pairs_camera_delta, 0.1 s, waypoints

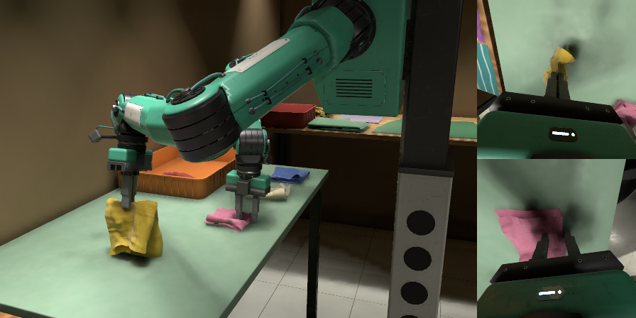R 22 157 1256, -4 96 27, 93 13 -35, 33. L -250 98 1051, -8 100 3, 36 0 93, 3. Base. Camera 489, -1 -97 -26

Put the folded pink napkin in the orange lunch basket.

R: position x=-4 y=+0 z=+1 rotation rx=+0.1 ry=+0.1 rz=-0.1 grip=-2 | L: position x=+0 y=+0 z=+0 rotation rx=+0.0 ry=+0.0 rz=-0.2 grip=+1 | base forward=+0 left=+0 turn_left=+0.0
